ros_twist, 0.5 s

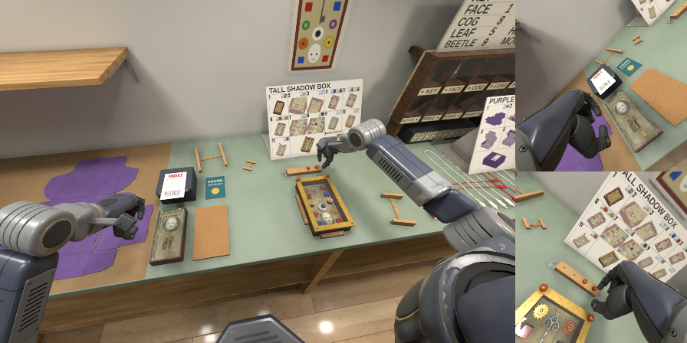R 594 -339 97, 1 1 -100, 100 4 1, 11, tips 15 28 125, 16 65 126, 6 44 74, -10 40 66, -21 40 59. L 408 250 144, 0 0 -100, -99 15 0, 9, tips 18 -30 107, 18 -64 108, 7 -44 74, -10 -40 66, -22 -39 59. Base. Camera 111 -14 619, 67 -11 -73, -17 -99 0

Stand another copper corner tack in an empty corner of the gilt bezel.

right_twist: {linear: {x: 0.074, y: 0.044, z: -0.062}, angular: {x: -0.02, y: 0.02, z: 0.10}}
right_gripper: {position: 0.011}
right_thumb: {thumb_x: 0.000, thumb_y: 0.000, thumb_z: 0.000}
right_index: {index_x: 0.000, index_y: 0.000, index_z: 0.000}
right_middle: {middle_x: 0.000, middle_y: 0.000, middle_z: 0.000}
right_ring: {ring_x: 0.000, ring_y: 0.000, ring_z: 0.000}
right_little: {little_x: 0.000, little_y: 0.000, little_z: 0.000}
left_twist: {linear: {x: 0.000, y: 0.001, z: 0.000}, angular: {x: 0.00, y: 0.00, z: 0.00}}
left_gripper: {position: 0.009}
left_thumb: {thumb_x: 0.000, thumb_y: 0.000, thumb_z: 0.000}
left_index: {index_x: 0.000, index_y: 0.000, index_z: 0.000}
left_middle: {middle_x: 0.000, middle_y: 0.000, middle_z: 0.000}
left_ring: {ring_x: 0.000, ring_y: 0.000, ring_z: 0.000}
left_little: {little_x: 0.000, little_y: 0.000, little_z: 0.000}
cmd_vel: {linear: {x: 0.000, y: 0.000}, angular: {z: 0.000}}
